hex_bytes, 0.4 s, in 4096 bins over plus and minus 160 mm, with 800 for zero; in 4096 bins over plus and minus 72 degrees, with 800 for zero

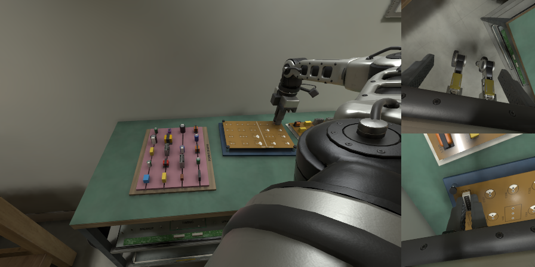R 308 407 573, 0 100 0, 1 0 -100, 11. L -339 253 51, 0 100 0, 64 0 77, 110. Base. Head -50 40. Camera 1275, 0 64 77, 100 0 0

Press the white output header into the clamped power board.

80480084F800800800FFD800800800800800800000800800800800800
